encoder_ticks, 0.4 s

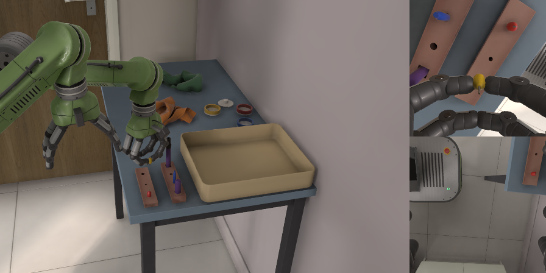R joints -19 -65 83 104 118 157 132, 299 -98 234, 7 12 -99, 100 4 7, 126, tips 18 -74 147, 18 74 147, -18 74 147, -18 -74 147. L joints -21 -17 78 30 35 -110 79, 473 45 75, 0 0 -100, -92 -38 0, 6, tips 19 12 130, 18 -10 131, -18 -6 130, -18 6 129. Torso joints 805. Base. Camera 222 -947 789, 33 78 -53, 93 -36 5
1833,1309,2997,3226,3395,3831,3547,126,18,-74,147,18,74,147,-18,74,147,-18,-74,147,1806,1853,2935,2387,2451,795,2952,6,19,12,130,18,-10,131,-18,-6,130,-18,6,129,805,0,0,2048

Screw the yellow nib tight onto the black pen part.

1833,1309,2997,3227,3395,3831,3547,126,18,-74,147,18,74,147,-18,74,147,-18,-74,147,1833,1889,3030,2277,2472,761,3448,0,19,7,128,18,-1,126,-18,2,125,-18,-1,125,805,0,0,2048
